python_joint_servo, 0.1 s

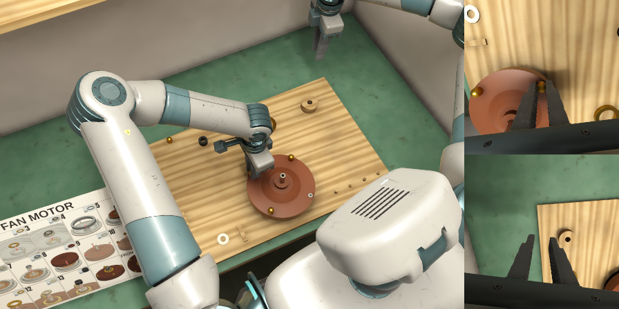R joints 98 44 -102 84 -84 84 -38, 680 -330 177, 0 0 -100, -98 22 0, 27. L joints 106 8 -122 119 91 -57 -163, 446 -9 87, 0 0 -100, 100 3 0, 16. Torso joints 760. Base. Camera 21 214 1128, 42 -16 -89, -41 -91 -3
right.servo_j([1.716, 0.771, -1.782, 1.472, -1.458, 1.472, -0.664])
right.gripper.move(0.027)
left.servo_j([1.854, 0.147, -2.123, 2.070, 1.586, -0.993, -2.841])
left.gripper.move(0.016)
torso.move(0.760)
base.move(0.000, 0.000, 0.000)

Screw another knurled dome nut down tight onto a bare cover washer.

left.servo_j([1.855, 0.145, -2.123, 2.067, 1.592, -0.996, -2.744])
left.gripper.move(0.000)
